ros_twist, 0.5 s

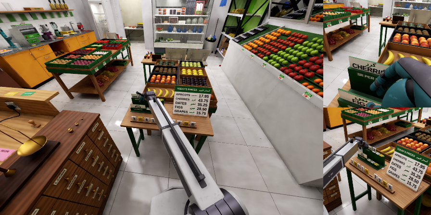R 824 386 187, 7 56 -83, 99 -11 1, 20, tips 15 30 122, 24 65 123, 7 65 122, -8 32 78, -18 32 70. Base. Camera 37 173 838, 73 1 -68, 2 -100 0

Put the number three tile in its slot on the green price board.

twist: {linear: {x: -0.166, y: 0.111, z: -0.092}, angular: {x: 0.00, y: 0.01, z: 0.01}}
gripper: {position: 0.020}
thumb: {thumb_x: 0.000, thumb_y: 0.000, thumb_z: 0.000}
index: {index_x: 0.000, index_y: 0.000, index_z: 0.000}
middle: {middle_x: 0.000, middle_y: 0.000, middle_z: 0.000}
ring: {ring_x: 0.000, ring_y: 0.000, ring_z: 0.000}
little: {little_x: 0.000, little_y: 0.000, little_z: 0.000}
cmd_vel: {linear: {x: 0.000, y: 0.000}, angular: {z: 0.000}}
